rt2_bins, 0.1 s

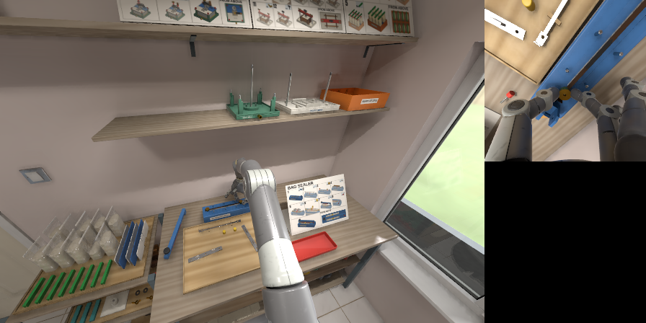R 775 -87 88, 0 1 -100, 82 58 0, 19, tips 0 -23 175, 30 105 171, 0 19 177, -30 106 171. Base. Camera 26 130 885, 81 -25 -53, -29 -96 0

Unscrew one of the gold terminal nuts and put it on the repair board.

0 127 128 127 127 128 91 220 128 128 128 128 128 128 128 129 128 128 128 128 128 128 128
